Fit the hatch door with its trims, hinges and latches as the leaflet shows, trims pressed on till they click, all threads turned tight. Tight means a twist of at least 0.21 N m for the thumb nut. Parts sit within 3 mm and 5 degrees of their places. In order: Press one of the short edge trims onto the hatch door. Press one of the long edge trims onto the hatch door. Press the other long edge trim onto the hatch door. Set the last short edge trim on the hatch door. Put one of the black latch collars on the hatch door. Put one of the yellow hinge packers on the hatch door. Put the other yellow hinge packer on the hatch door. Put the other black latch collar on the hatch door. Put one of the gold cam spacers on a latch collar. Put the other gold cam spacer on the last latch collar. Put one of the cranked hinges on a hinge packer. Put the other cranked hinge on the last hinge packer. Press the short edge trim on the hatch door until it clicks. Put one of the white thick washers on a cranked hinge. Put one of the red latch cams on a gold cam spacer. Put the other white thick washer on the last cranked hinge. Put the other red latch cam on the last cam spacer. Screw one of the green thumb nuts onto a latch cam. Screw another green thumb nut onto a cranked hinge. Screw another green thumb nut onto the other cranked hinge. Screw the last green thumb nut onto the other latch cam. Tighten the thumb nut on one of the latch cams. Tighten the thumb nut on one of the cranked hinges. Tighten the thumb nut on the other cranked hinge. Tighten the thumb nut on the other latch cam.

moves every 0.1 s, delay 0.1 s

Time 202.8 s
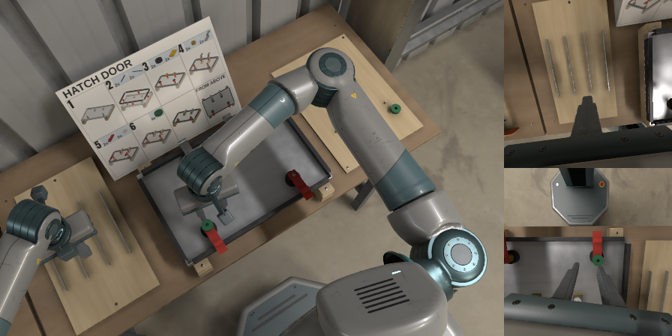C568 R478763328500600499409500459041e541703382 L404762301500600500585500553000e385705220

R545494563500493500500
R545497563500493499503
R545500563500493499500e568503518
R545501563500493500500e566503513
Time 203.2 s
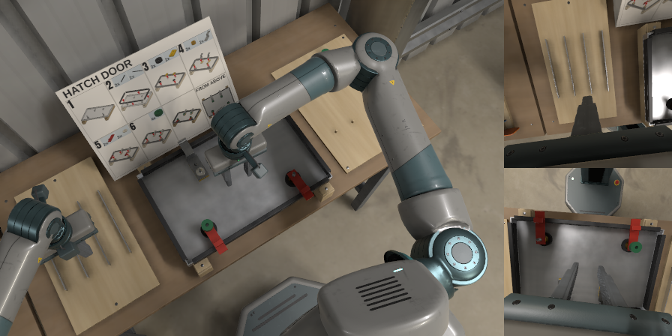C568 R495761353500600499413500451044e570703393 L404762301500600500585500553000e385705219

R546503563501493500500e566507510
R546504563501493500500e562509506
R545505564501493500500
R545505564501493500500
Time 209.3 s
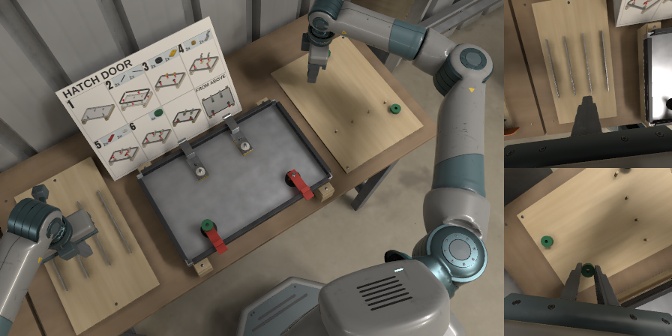C568 R542778431500600501496501400028e618714392 L404762301500600500585500553000e385705219

R446485446499455500500
R446487446499455500500
R446487446500455500500
R446488446500454500500e450494503
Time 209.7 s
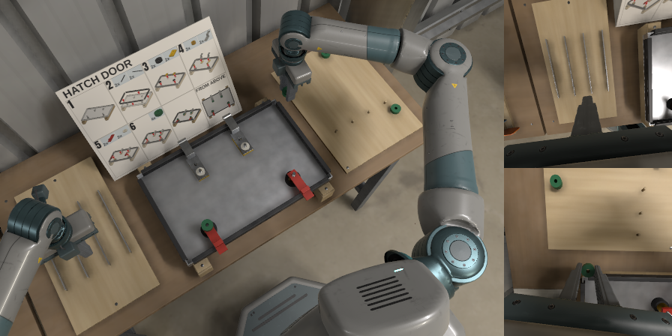C568 R523772413500600500548500413028e606712395 L404762301500600500585500553000e385705219

R446489446500454501500e447493501 Le500499502
R445491446499454501500
R446493446499455500500
R446494446499455500500
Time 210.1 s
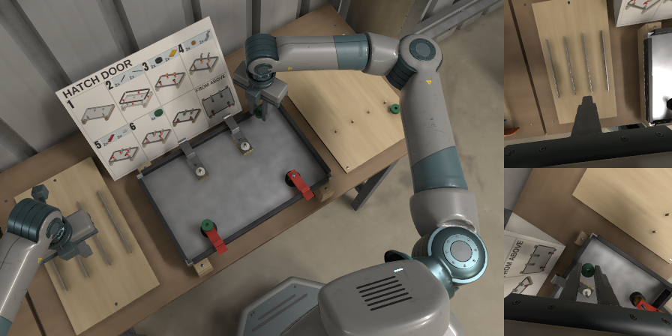C568 R501769392500600500591500458028e583709395 L404762301500600500585500553000e385705219

R446496446500454500500
R446498446500454501500
R448501448500456501500
R453505453500460501500
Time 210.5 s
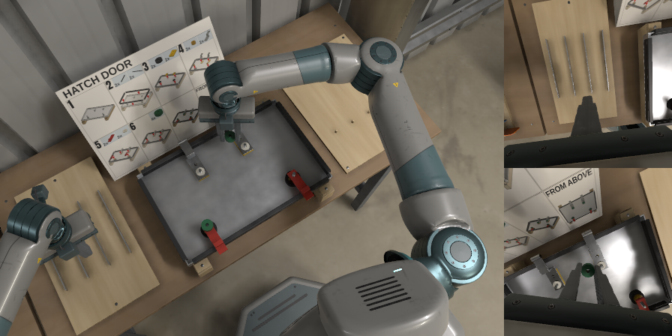C568 R484768376501600500600499505028e566709392 L404762301500600500585500553000e385705219

R460509459500466500500
R471513470500475500500
R481516480500483501500
R491512490499491501500
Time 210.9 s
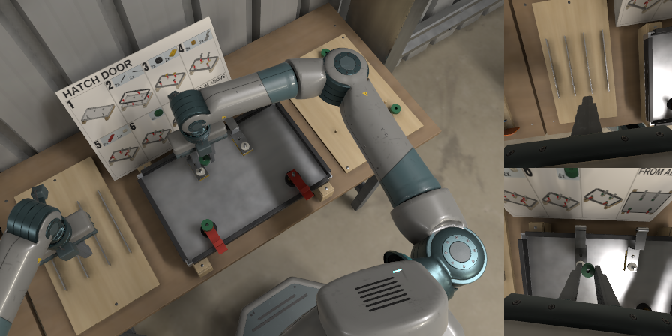C568 R467771360501600501587499549028e547711385 L404762301500600500585500553000e385705219

R498506496
hold
hold
hold
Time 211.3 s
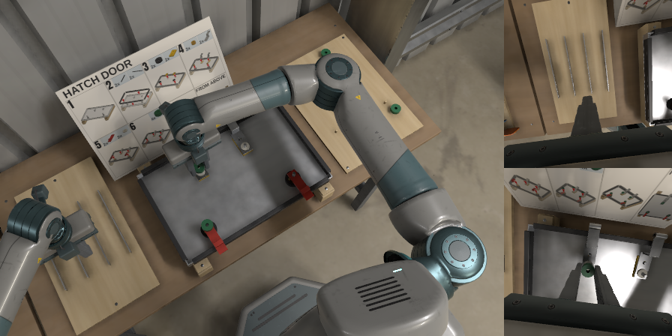C568 R466774358500600500585500553028e547712385 L404762301500600500585500553000e385705219

hold
hold
R503499500
hold
hold
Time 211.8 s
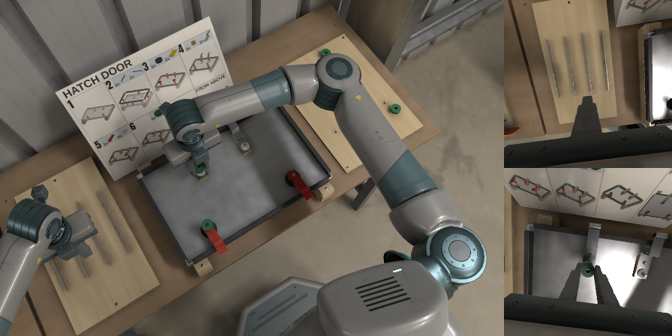C568 R466774358500600500585500553028e547712385 L404762301500600500585500553000e385705219

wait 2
R501500500501500500500
R501501500
R501504499
R501507499
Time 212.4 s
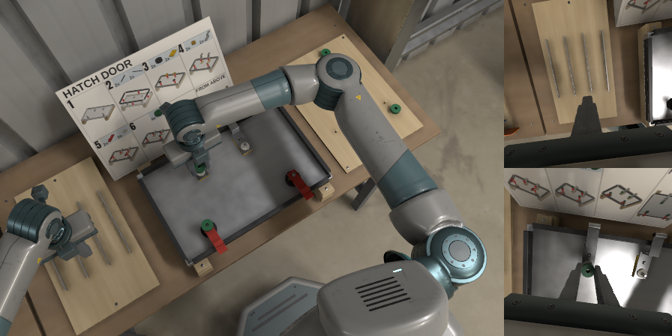C568 R466774359500600500585500553028e547713385 L404762301500600500585500553000e385705219

R501508499
R501507500
hold
hold
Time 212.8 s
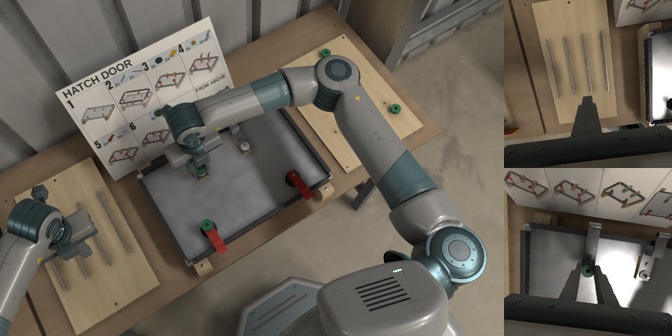C568 R466777358500600500585500553028e547714385 L404762301500600500585500553000e385705219

hold
R502501500500523500500
R502501500500546500500
R502500500500563501500
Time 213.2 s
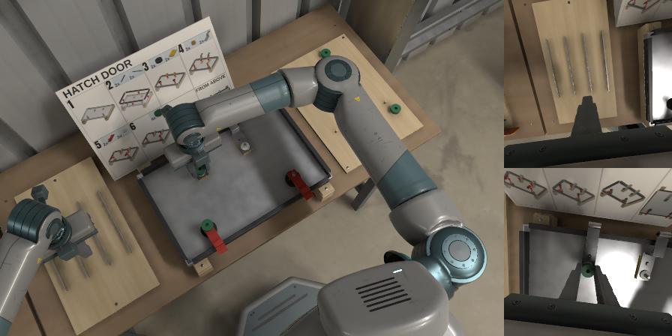C568 R466777358500600500588500548028e547714385 L404762301500600500585500553000e385705219

R502500500501568501500
R501500500501569501500
R501500499500570500500
R501500499500570501500
